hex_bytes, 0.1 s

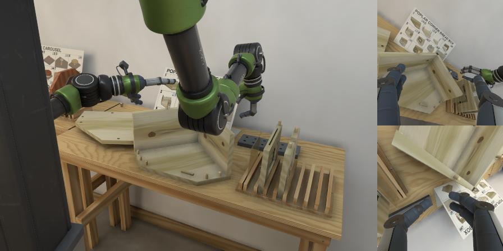R 188 428 1075, -26 83 50, -76 -50 43, 34, tips 0 -26 145, 12 25 147, -12 25 147. L -107 336 1002, 55 37 75, 79 -54 -30, 126, tips 0 75 145, 12 -74 147, -12 -74 147. Base. Camera 654, 1 42 91, 100 -2 0

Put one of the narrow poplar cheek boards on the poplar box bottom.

7A87997C57C377E9B4BAF800800800800800800800800800800800800800800800000800800800800800800800800800800800800
